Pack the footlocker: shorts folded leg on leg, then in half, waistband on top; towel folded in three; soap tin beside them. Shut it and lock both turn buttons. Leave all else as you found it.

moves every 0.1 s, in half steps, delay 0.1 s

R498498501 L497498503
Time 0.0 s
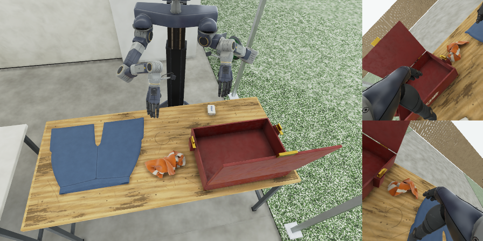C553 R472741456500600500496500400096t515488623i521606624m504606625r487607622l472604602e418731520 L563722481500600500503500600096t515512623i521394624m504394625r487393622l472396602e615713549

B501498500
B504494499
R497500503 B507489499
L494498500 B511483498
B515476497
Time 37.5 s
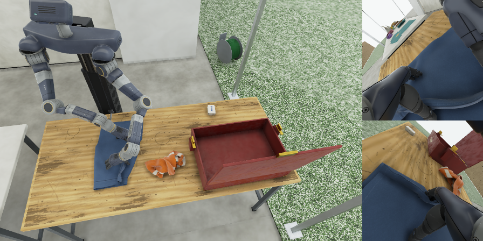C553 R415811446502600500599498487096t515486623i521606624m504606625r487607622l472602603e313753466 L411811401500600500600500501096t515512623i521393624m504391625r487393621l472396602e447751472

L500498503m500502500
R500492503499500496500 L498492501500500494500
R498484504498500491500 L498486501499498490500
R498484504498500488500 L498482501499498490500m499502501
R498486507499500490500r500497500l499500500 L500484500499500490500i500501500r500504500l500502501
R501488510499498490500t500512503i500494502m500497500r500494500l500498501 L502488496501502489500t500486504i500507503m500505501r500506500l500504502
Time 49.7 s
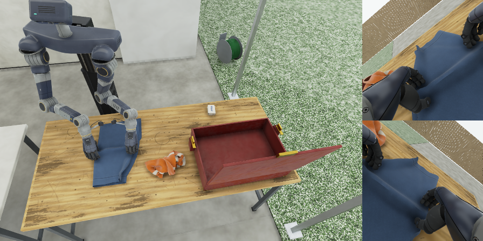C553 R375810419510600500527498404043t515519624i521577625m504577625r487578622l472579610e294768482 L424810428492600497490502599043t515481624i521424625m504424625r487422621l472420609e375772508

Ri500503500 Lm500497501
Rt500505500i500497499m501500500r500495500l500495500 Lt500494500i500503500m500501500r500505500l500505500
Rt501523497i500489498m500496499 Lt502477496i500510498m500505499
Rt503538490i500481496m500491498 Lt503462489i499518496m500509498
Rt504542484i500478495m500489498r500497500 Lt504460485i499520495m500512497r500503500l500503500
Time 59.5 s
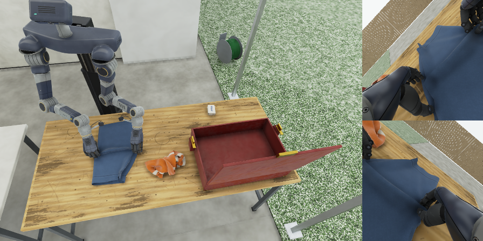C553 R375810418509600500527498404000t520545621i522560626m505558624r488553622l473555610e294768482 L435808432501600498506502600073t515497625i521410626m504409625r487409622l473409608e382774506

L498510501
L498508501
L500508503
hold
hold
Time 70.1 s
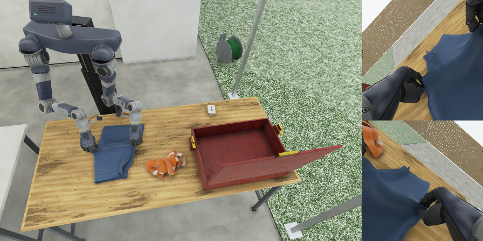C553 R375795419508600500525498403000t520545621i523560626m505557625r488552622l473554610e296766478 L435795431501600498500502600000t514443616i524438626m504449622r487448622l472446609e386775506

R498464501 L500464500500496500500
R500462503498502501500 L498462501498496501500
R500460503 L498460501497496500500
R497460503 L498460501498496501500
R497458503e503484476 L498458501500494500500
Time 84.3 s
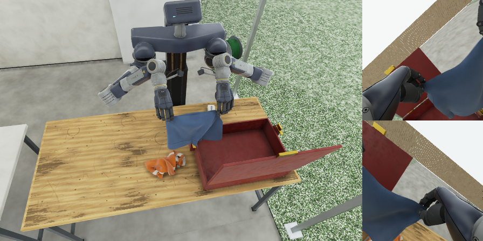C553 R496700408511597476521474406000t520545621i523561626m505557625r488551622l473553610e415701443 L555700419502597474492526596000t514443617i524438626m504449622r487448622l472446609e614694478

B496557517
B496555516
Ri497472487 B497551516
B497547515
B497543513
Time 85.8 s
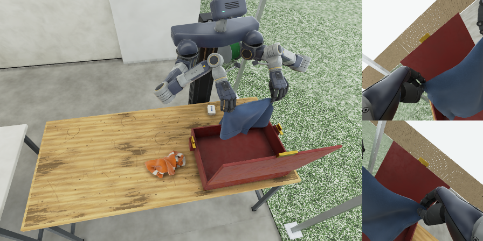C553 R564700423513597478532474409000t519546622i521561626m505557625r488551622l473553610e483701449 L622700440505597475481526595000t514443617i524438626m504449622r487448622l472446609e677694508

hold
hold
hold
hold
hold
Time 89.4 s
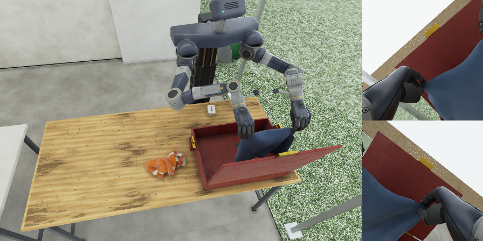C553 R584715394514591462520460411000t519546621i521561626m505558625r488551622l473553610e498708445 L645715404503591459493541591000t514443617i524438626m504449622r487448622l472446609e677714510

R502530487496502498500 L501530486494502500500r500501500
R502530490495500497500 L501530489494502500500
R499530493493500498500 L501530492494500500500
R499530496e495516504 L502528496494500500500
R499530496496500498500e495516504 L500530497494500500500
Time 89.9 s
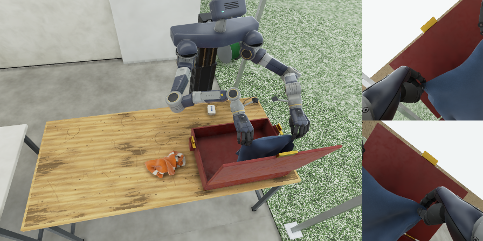C553 R586724390515589457518455412000t519546621i521561626m505558625r488551622l473553610e498714446 L646724399503589455495545589000t514443617i524438626m504449622r487448622l472446609e676722511

R499530496494500500500e498518504 L500530497
R499530496494500500500e501520504 L499530496496500501500
R499528496496502498500e501520504 L500528494494500500500
R499528493496500498500e501518504 L500528494494500500500
R502524490496500498500 L501522492
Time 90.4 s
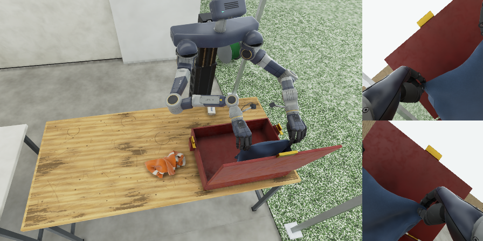C553 R586733388515587453517451414000t519546621i521561626m505558625r488551622l473553610e497719447 L646733397503587451495549587000t514443617i524438626m504449622r487448622l472446609e674728513

R500522487 L502520487497500500500
R501520483497500500500m500486493 L501518483
R503518479 L503518479
R505516478497500500500 L503518476497500500500
R503516479 L502516477e491500486
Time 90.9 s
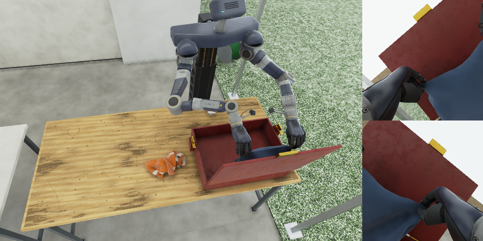C553 R587740383515586451517449416000t519546621i521561626m505558626r488551622l473553610e498723448 L647740392503586449495551586000t514443617i524438626m504449622r487448622l472446609e672732511

R502516480 L503514482497498500500e493498485
R501516483497500500500 L504514483497498500500
R501516489 L501516489497500500500
R500514494 L499516493
R502514499499500498500e503500500 L499516498
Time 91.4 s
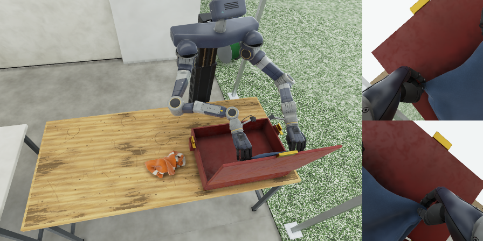C553 R588745377515585450517448417000t519546621i521561626m505558626r488551622l473553610e500725448 L648745386503585448495553585000t514443617i524438626m504449622r487448622l472446609e670733509

R498516501e501502502 L500514503500500500500
R495514504502500499500 L500514506
R497516505503500500500 L498516507503500500500
R498516507 L498516507
R498514507501500502500 L498514507503500500500
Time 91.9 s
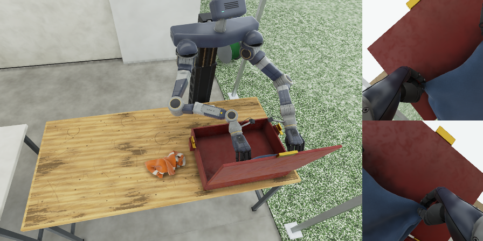C553 R588750377516585451517448416000t519546621i521561626m505558626r488551622l473553610e499727449 L648750386503586448495552585000t514443617i524438626m504449622r487448622l472446609e669735509

R496512508503500500500 L496514508
R498512510 L498512510
R498512513 L498510513503500500500
R496510514501500502500 L496508514
R494508518503500500500 L494510518
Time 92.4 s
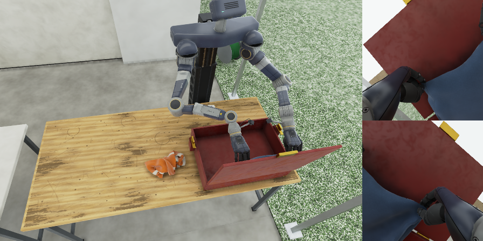C553 R588754379515586452517450415000t519546621i521561626m505558626r488551622l473553610e499729450 L648754388503586450495550586000t514443617i524438626m504449622r487448622l472446609e669737511

R494508524 L494510524
R493508526 L493508526503500500500
R493508529501500502500e493504504 L493508529
R493508532e490504503 L491508533
R493508535503500500500e491508505 L493506535501500502500
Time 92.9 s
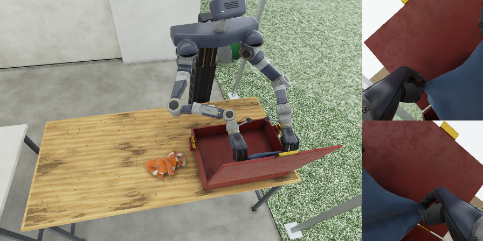C553 R587757385515587454518451414000t519546621i521561626m505558626r488551622l473553610e497731451 L647757394503588452495548587000t514443617i524438626m504449622r487448622l472446609e669740515

R493506538e490510506 L491504536503500500500
R491504536 L491504536
R492502522 L494504524
R496500508 L498500510
hold
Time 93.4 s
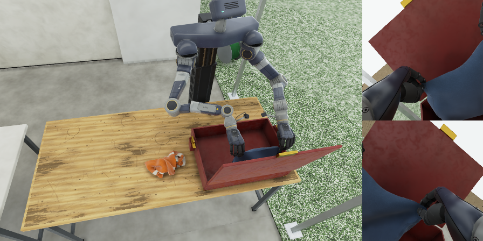C553 R585759393515588455518452414000t519546621i521561626m505558626r488551622l473553610e494734453 L645759402503588453495547588000t514443617i524438626m504449622r487448622l472446609e669745522

hold
hold
hold
hold
hold
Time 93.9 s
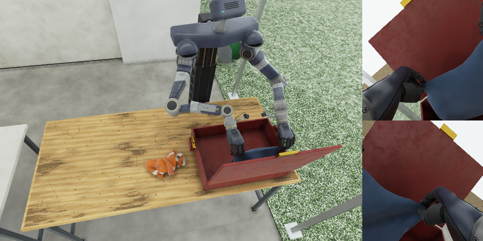C553 R585759393515588455518453414000t519546621i521561626m505558626r488551622l473553610e494734453 L645759402503588453495547588000t514443617i524438626m504449622r487448622l472446609e669745522

L500498503
hold
hold
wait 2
R496504511501500502500 L496504511501500502500e503496503
R495512519503500500500 L495512519503500500500
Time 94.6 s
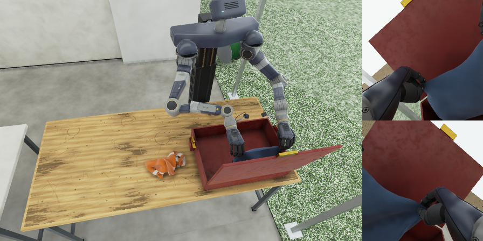C553 R585759393515588455518453414000t519546621i521561626m505558626r488551622l473553610e494734453 L646759403503588453495547588000t514443617i524438626m504449622r487448622l472446609e669745522

R495516525503500500500 L494514524503500500500
R494516524503500500500 L494514524503500500500
R495516522503500500500 L495514522503500500500
R495516522503500500500 L495516522503500500500
R495516522504500502500 L495518522503500500500
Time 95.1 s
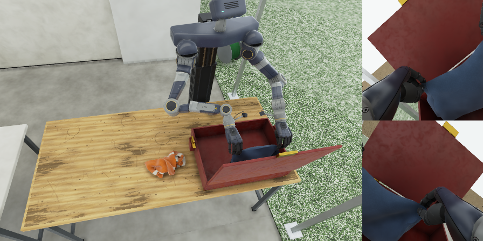C553 R584763399515589457518455412000t519546621i521561626m505558626r488551622l473553610e493737455 L644763408503589455495545589000t514443617i524438626m504449622r487448622l472446609e669747526

R495516522 L495516522503500500500
R494516521503500500500e495506504 L495516522503500500500
R494516521503500500500e495504504 L495516522503500500500
R494516521e500508506 L494516521504500499500
R495518522503500500500e498510507 L495516519
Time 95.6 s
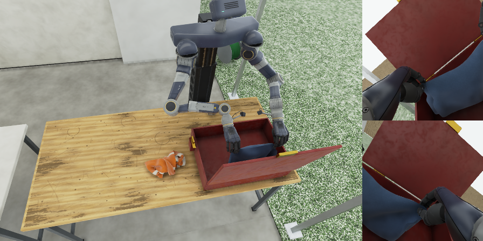C553 R583768404514591460518458411000t519546621i521561626m505558626r488551622l473553610e492739457 L644768414502591458494542590000t514443617i524438626m504449622r487448622l472446609e668751531

R495518522504500502500 L495518519503500500500
R494518521504500502500 L495518522504500502500
R495518519 L495518522504500502500
R497518521503500500500 L497518521504500499500
R495518522504500502500 L494518521504500499500e499502511
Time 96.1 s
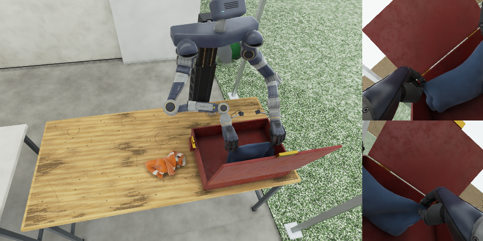C553 R582773409513592463519461410000t519546621i521561626m505558626r488551622l473553610e491742459 L643773418502592461494539592000t514443617i524438626m504449622r487448622l472446609e667753536

R494518521504500502500 L494518521504500502500
R494518518506500500500 L495518519504500502500
R495518519 L495518519504500499500
R494520521503500500500 L497520521504500499500
R494520521504500502500e498506504 L494520521
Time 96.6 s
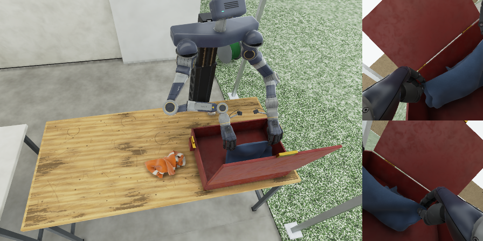C553 R581779415513593466519465408000t519546621i521561626m505558625r488551622l473553610e491745461 L642779424502594465494535593000t514443617i524438626m504449622r487448622l472446609e665755540

R495520519e500504503 L495518519503500500500
R495520519503500500500 L495520519506500500500
R495520519506500500500 L497520521
R497518518 L495518519503500500500
R498510513 L496510511503500500500
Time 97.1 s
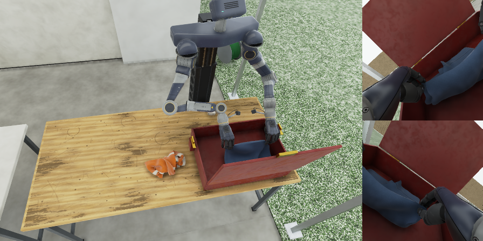C553 R581785420512594469519467407000t519546622i521561626m505558625r488551622l473553610e490748463 L641785429502595468494532595000t514443617i524438626m504449622r487448622l472446609e663758545

hold
R498500501
hold
L500498503
hold
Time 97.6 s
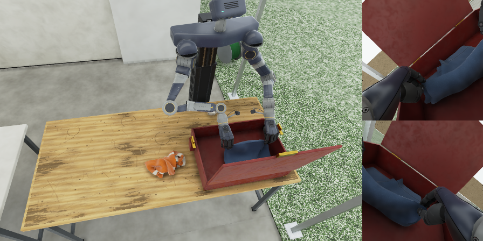C553 R580787422512595471519469407000t519546622i521561626m505557625r488551622l473553610e490749464 L641787431502595469494531595000t514443617i524438626m504449622r487448622l472446609e663758545

hold
R498506510501500502500 L498506510
R497514518503500500500 L497516518503500500500
R497518521503500500500 L497518521
R495518519503500500500 L495516519
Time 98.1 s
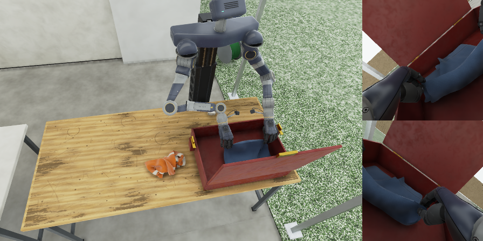C553 R580789424512595472519470407000t519546622i521561626m505557625r488551622l473553610e490750465 L641789433502596471494530595000t514442617i524438626m504449622r487448622l472446609e662759547

R495518519 L495516519503500500500
R497516518503500500500e500504503 L497516518
R496516517e501502502 L497516515503500500500
R496516517503500500500e501504504 L497516515503500500500
R497516515503500500500 L497516515503500500500
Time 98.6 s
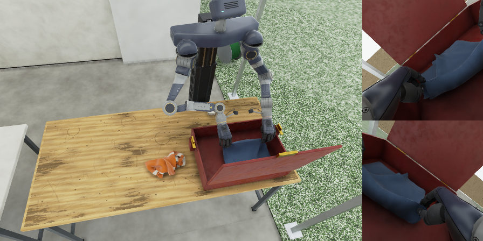C553 R580794428511596474520472406000t519546622i521561626m505557625r488551622l473553610e489751467 L640793437502596472494528596000t514442617i524438626m504449622r487448622l472446609e660760552

R497516515504500502500 L497516515503500500500
R496514514 L497516515504500499500
R498514513504500502500 L499514514506500500500
R498514513506500500500t502533479 L498514513506500500500
R498514513506500500500 L498514513506500500500e506496500
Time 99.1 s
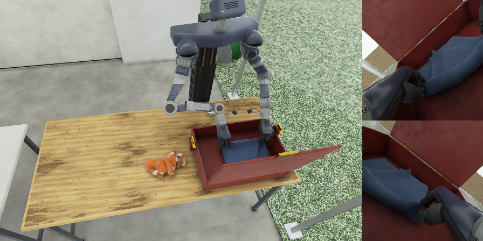C553 R579799432510597478520476405000t519546622i521561626m505557625r488551622l473553610e489753469 L640798441502597476494524597000t514442617i524438626m504449622r487448622l472446609e659761555

R496514511506500500500 L496514511506500500500e506496500
R498514510506500500500 L498512510506500500500e504498499
R498514510506500500500 L498512510506500500500e502500499
R498512510505500503500 L498512510506500500500e502498499
R498512510505500503500 L498512510506500500500e502498499
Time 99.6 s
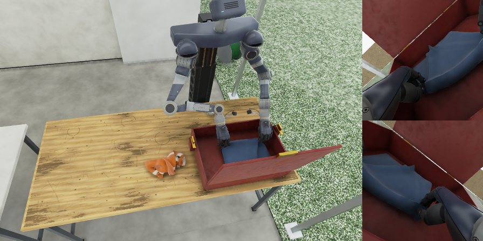C553 R579803435510598482520481404000t519546622i521561626m505557625r488551622l473553610e489754470 L639802444501598481494519598000t514442617i524438626m504449622r487448622l472446609e660761555

R498512510506500500500 L496510508506500500500e500500497
L497506505e500500497
Le502500499
hold
hold
hold
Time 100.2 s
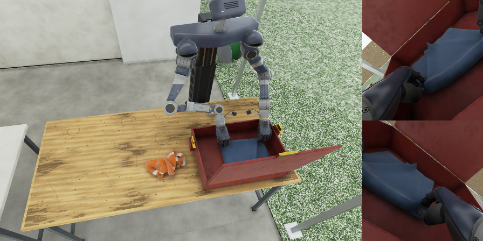C553 R579805436509599486520484403000t519546622i521561626m505558625r488551622l473553610e489755470 L639805445501599485494515599000t514442617i524438626m504449623r487448622l472446609e660760555

hold
hold
L500500500
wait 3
Rt501530482i499473488m499488494 Lt505483489i496526490m501505498r500499500l500499500
Rt499516493i499482494m499492497r500503500l500503500 Lt503497499i496518494m501501500r500497500l500497500
Rt497496501i501494498m499500499r500508500l499508500 Lt502517506i499507498m500494502r500493500l500493500
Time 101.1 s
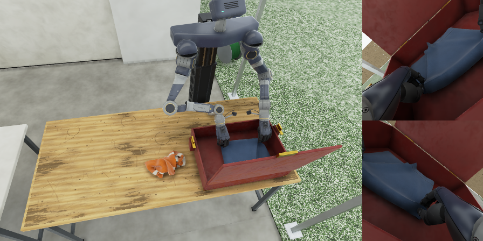C553 R579805436509599486520484403000t519546622i520561626m505557625r488551622l473553610e489755470 L639805445501599485494515599000t513442617i522437626m504449623r487448622l472446609e660760555

Rt497489503i501498499m501502500r500509500l500508500 Lt502523508i501505499m501492502r500493500l500493500
Rt496488503i500498499r500506500 Lt501526508i499505498m500492502r500495500
Rt496490501 Lt501524506i499505498
Rm500501499 Lt500508501i499501499r500499500
Rt499498500 Lt500499500
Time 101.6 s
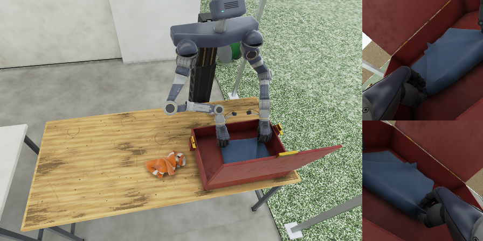C553 R579805436509599486520484403012t515533625i521559625m504560626r488560622l473561610e489755470 L639805445501599485494515599012t515468625i521441625m504441625r487440622l472438609e660760555

Rt501500500i500503500m500503500r500503500l500503500 Lt499498499i500496500m500497500r500497500l500497500
hold
R498498501t501498499i501507499m500504500r500505500l500505500 L498498501t500503500i500495501m500495500r500495500l500495500
Rt500498500i500504500m500503500r500503500 Lt500502500
Ri500502500
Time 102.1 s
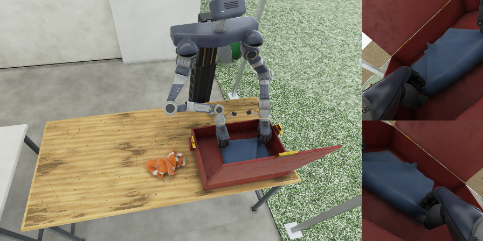C553 R579805436509599486520484403017t515531624i521563625m504563625r488563622l473565610e489755470 L639805445501599485494515599017t515470624i521437625m504437625r487437622l472435609e660760555

hold
Rt500497500i500502500m500503500r500503500l500503500 Lt500503500i500497500m500497500r500497500l501497500
hold
L498498501r500498500l500498500
hold
